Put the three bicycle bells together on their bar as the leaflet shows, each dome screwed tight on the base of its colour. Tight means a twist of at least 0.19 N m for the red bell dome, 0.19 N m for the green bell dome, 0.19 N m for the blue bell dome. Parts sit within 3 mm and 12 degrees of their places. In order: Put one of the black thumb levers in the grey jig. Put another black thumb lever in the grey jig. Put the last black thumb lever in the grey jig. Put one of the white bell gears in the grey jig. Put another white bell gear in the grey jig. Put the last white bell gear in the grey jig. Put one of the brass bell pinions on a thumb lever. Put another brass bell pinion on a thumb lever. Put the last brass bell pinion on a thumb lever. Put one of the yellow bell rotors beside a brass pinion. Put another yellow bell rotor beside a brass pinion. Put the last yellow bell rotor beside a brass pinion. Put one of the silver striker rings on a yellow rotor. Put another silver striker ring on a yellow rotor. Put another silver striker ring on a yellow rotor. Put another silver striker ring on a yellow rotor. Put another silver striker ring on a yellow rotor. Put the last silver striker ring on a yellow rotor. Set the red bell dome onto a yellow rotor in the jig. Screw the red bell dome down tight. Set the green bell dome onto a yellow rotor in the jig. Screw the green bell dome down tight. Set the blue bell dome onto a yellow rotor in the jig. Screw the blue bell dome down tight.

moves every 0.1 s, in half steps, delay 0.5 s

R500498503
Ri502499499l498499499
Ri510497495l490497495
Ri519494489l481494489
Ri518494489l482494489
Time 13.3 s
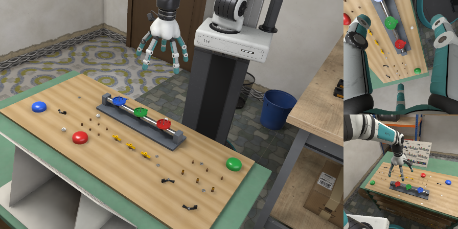C536 R504625504500600500595500468158t500410647i585472647m553573647r447573647l415472647e556512575

Ri516495489l484495489
Ri512496491l488496491
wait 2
R500498500
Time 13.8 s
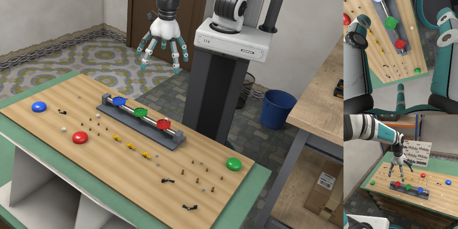C536 R504625504500600500595500468158t500410647i601467638m553573647r447573647l399467638e556512575

R505498491500504500500t500504500m498497500r502497500
R513500480500508500500t500507500m496494500r504494500
R527500459499514499500t500510500m494492500r506492500
R540498436499522499500t500510500m494492500r506492500
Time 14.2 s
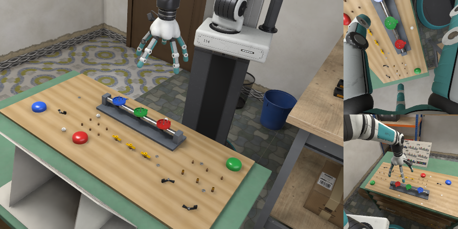C536 R504625504500600500595500467158t500410647i613463629m553573647r447573647l387463629e556512575

R553498413500530500500t500509500m494492500r506492500
R562498394500536500500t500507500m494491500r506492500
R569500384500540500500t500505500m494491500r506491500
R570506382499542499500t500505500m494491500r506491500
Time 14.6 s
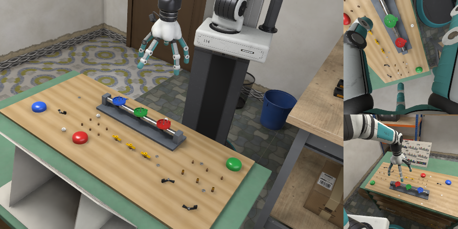C536 R506626499500600500592500462149t500417647i613463629m549567647r452567647l387463629e556513572

R570522385497540500500t500506500m493491500r506491500
R566538390497538500500t500507500m493491500r507491500
R558552404499534499500t500508500m493491500r507491500
R545558424499528499500t500508500m493491500r507491500
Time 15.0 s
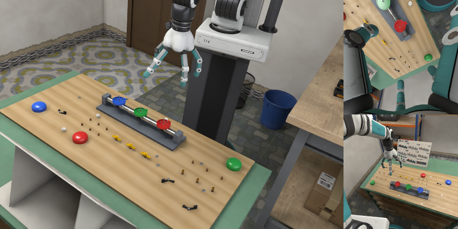C536 R519626477500600501580501440125t500428647i613463629m541556647r459557647l387463629e556518560

R529546451497518500500t500508500m493491500r507491500
R516528471497510500500t500508500m493491497r507491497
R505512488t500508500m493490493r507490493
Rt500509499m493490489r507490489
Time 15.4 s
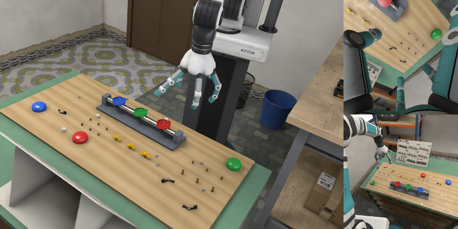C536 R533633453500600501560501420102t500436647i613463629m533546647r467546647l387463629e557528542

Rt500510499m494491488r506491488
Rt500511495m494492492r506492492
Rt500512492m494492497r506492497
Rt500511490m494491499r506492499
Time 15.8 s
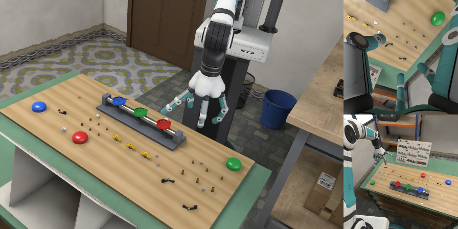C536 R538641445500600501552501414076t500446647i613463629m525534644r475534644l387463629e558535535

R499496504t500510491m493491500r507491500
R497496506t500509494m497495500r503495500
Rt500509497m497495500r503495500
Rt500507499r502496500
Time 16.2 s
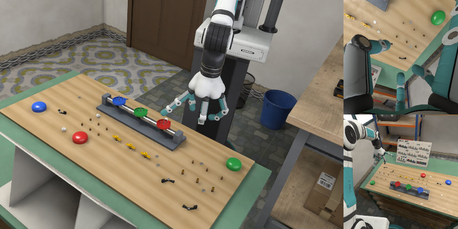C536 R538641445500600500552500415049t500460642i613463629m517523633r483524633l387463629e558535535

Rt500506499m498498499
Rt500506499
Rt500505500
Rt500505500
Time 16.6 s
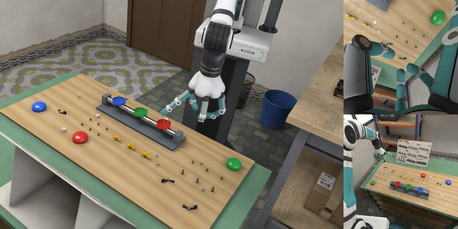C536 R538640445500600500552500415028t500472633i613463629m511515633r488516633l387463629e558534535

Rt500500501r501500499 B501498500
Rt500503498i499501501m498497498r503497497l501501501 B508490500
Rt500502500i500501500m500499500r500500499l500501500 B518479499
Rt500503499m499499499r501499499 B527468499
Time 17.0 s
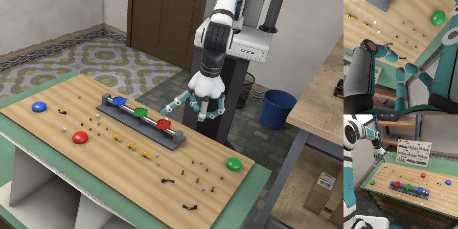C536 R537641445500600500552500415019t500480632i613463629m510513632r490513633l387463629e558534535

Rt500505497i496501504m498497498r502497498l504501504 B530462499
Rt500500501i500499499m501501501r499501501l500499499 B529464499
Ri501499499l499499499 B522473499
B512486500
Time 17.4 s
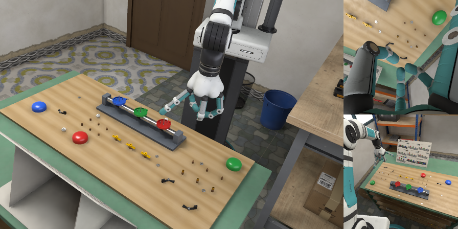C536 R533640443499600500552500415015t500483632i612464630m509512631r492511631l388464630e552534533

hold
hold
hold
hold
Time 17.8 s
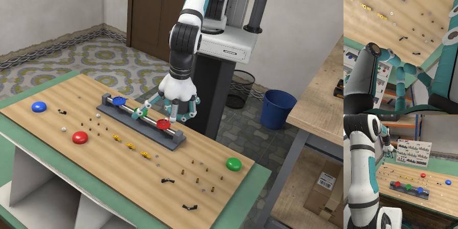C536 R513641437500600500552500414014t500485632i611464630m509512632r491512632l389464630e535534527

hold
hold
hold
hold
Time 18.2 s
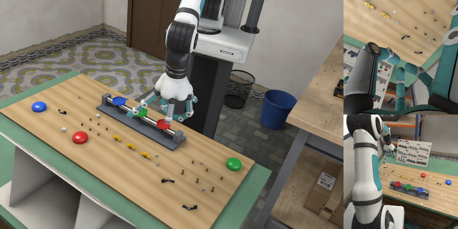C536 R514640437500600500552500414016t500484633i613463629m510513632r491513632l387463629e534534527

R499500501
R497508503e500512497
R497522503e499526499
R499536504e499540499
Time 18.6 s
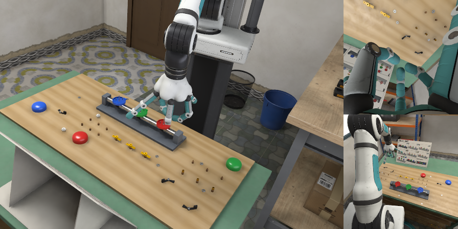C536 R513641436500600500552500414016t500484633i613463629m510513632r491513632l387463629e534534527

R500546503e500546497
R500552503e500548494
R499546501e498546496
R499540501e499544499
